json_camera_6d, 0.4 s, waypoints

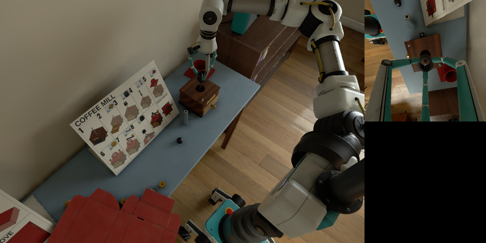R 90 -212 977, -3 53 85, -14 -84 52, 37, tips 0 -25 199, 21 13 199, -22 13 200. Base. Camera 919, 3 -53 -85
{"arm": {"position": [0.090, -0.212, 0.977], "rotation": [-0.990, 0.106, -0.098, -0.142, -0.840, 0.524], "gripper": 0.037, "thumb": [0.000, -0.025, 0.199], "index": [0.021, 0.013, 0.199], "middle": [-0.022, 0.013, 0.200]}, "base": [0.000, 0.000, 0.000]}

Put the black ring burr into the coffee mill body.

{"arm": {"position": [0.088, -0.180, 1.028], "rotation": [-0.989, 0.106, -0.099, -0.142, -0.844, 0.518], "gripper": 0.022, "thumb": [0.000, -0.004, 0.192], "index": [-0.004, -0.002, 0.188], "middle": [0.005, -0.003, 0.189]}, "base": [0.000, 0.000, 0.000]}
